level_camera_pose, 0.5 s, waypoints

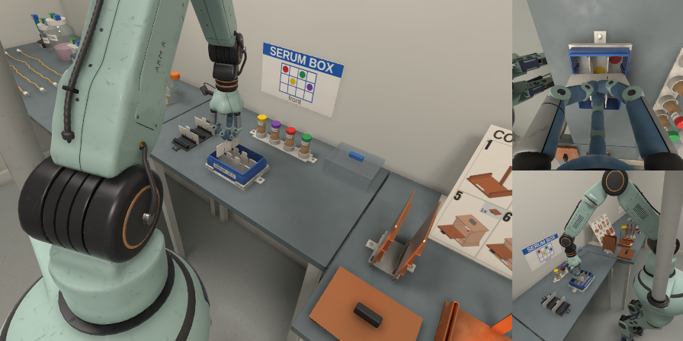R -73 493 707, -3 100 -5, 93 4 36, 0, tips 0 -6 145, 5 3 145, -7 5 145. Base. Camera 601, 2 67 75, 100 -3 0
R482623427497600495593504536000t500500500i500500500m500500500 B500500500

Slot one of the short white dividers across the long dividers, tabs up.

R482635426502600501593498536041t500528479i467481466m534480466
